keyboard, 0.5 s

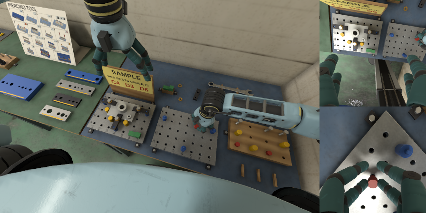R 193 581 228, 8 100 3, 45 -1 -89, 12, tips 19 -14 131, 19 14 131, -19 15 132, -19 -15 132. L -95 259 261, 0 100 0, 99 0 -15, 112, tips 19 66 131, 19 -66 131, -19 -66 131, -19 66 131. Base. Camera 634, 0 87 49, 100 0 0

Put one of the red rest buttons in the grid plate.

R> d1 f12 middle 0 -1 -1 ring 0 1 -1
